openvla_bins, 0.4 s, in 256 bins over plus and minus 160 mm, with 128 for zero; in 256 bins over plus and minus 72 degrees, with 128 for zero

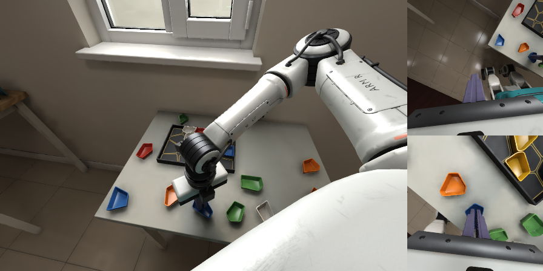R -7 212 481, 0 69 72, 89 -33 31, 5. L -382 131 145, 0 69 72, 88 -34 32, 0. Base. Head -28 46. Camera 516, 0 -70 -72

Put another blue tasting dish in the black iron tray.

128 120 120 128 128 128 20 128 128 128 128 128 128 1 128 128 128 128 128
